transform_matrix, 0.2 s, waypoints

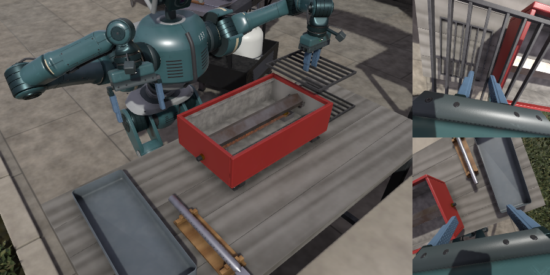R 337 -309 261, 30 -5 -95, -18 -98 -1, 110. L 383 351 194, -1 -1 -100, -1 -100 1, 33. Base. Camera 1074 -653 799, -62 47 -62, 62 79 -2
right matrix: 0.936 -0.177 0.304 0.337 -0.171 -0.984 -0.046 -0.309 0.308 -0.009 -0.951 0.261; gripper: 0.110
left matrix: 1.000 -0.006 -0.007 0.383 -0.006 -1.000 -0.007 0.351 -0.007 0.007 -1.000 0.194; gripper: 0.033
base: 0.000 0.000 0.000

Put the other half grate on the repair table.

right matrix: 0.937 -0.173 0.302 0.337 -0.167 -0.985 -0.045 -0.309 0.306 -0.008 -0.952 0.261
left matrix: 1.000 -0.001 -0.006 0.374 -0.001 -1.000 -0.002 0.421 -0.006 0.002 -1.000 0.144; gripper: 0.001
